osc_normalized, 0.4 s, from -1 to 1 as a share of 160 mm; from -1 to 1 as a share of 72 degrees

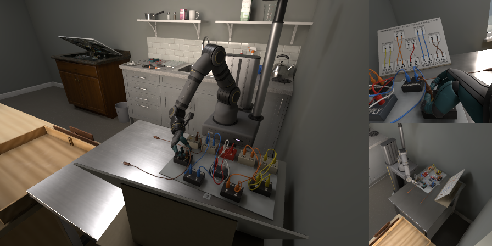R 500 -28 144, 21 80 -56, 97 -26 0, 4, tips 15 27 91, 15 52 92, 5 36 62. Base. Camera 1027 227 621, -78 -40 -49, -47 89 1

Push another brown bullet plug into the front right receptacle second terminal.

[0.000, 0.000, 0.000, 0.000, 0.000, 0.000, 0.95, 0.000, -0.009, -0.002, 0.001, -0.021, -0.012, 0.000, 0.000, 0.000, 0.000, 0.000, 0.000]
